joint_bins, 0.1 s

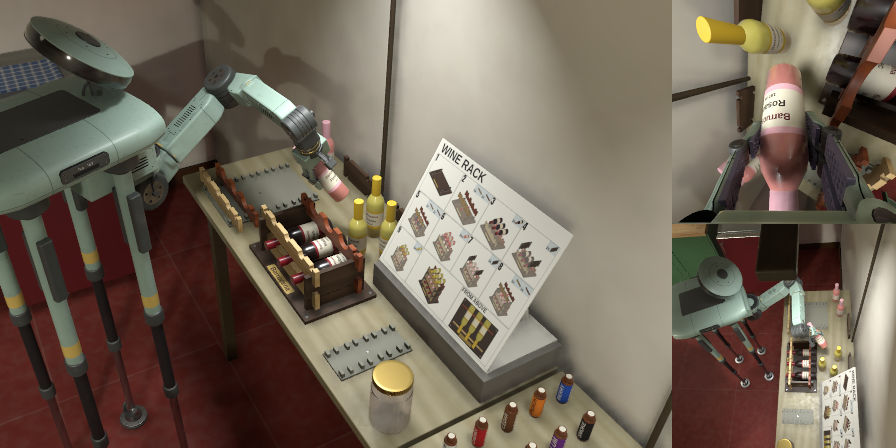R joints -1 121 77 104 84 108 -7, 572 -351 202, 48 11 -87, -88 12 -46, 49. Torso joints 607. Base. Camera -630 -1403 1238, 61 51 -60, 65 -76 1

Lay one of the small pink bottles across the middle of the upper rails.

130 130 124 132 126 126 101 81 128 128 128 128
